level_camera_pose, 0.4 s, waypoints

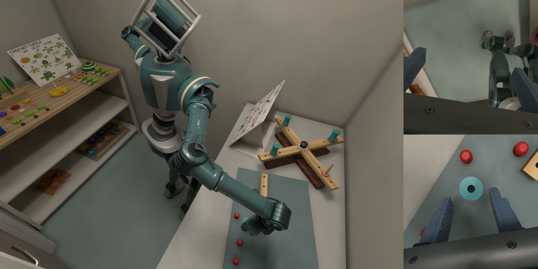R 181 766 289, -17 95 28, 83 -1 55, 47. L -177 514 1283, 0 100 1, 60 1 -80, 110. Base. Camera 865, 0 71 70, 100 0 0
R545691322483595528583499555047 L456629571500600501560501420110 B500500500

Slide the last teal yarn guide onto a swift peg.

R544697326483595527583499555047
